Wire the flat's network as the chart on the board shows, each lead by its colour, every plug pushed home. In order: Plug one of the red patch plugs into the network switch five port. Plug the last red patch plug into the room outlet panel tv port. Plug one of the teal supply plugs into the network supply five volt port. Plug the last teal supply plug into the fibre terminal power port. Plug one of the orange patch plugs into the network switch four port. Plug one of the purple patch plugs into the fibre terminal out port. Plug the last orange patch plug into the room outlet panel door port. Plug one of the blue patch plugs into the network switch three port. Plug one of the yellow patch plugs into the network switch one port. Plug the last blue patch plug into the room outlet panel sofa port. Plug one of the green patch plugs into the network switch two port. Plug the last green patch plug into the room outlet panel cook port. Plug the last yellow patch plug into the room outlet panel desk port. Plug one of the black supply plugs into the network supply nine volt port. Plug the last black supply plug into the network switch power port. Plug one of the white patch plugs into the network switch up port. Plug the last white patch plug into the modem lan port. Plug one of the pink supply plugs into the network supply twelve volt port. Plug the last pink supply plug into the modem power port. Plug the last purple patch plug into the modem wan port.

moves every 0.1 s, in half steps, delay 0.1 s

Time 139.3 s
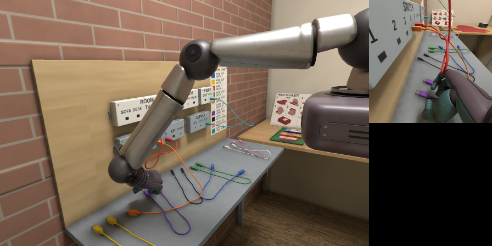C513 R460602428467583545581500559013t517527606i517567608m506543575r490540566l478539559e510492391

R491544531
R493550532
R496544522
R498538513
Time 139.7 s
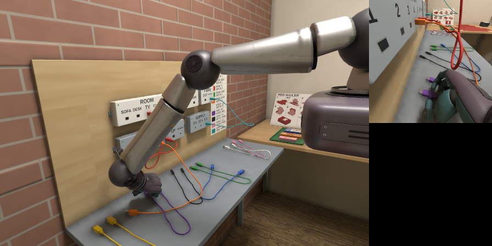C513 R458609432467583545581500559013t517527606i517567608m506543575r490540566l478539559e512502391

R500524504
hold
R503514499i499502503
Ri499503504
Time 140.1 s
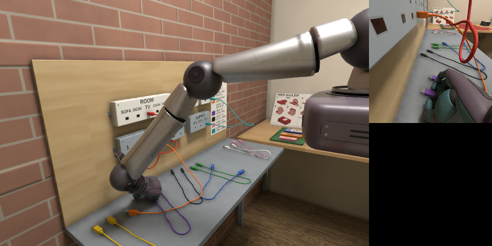C513 R458611434467583546581500559012t517527606i518565604m506543575r490540566l478539559e512505391

Ri499504505
Ri499504506
R502510496i498505506
R502496496i498505507
R504482493i498506507
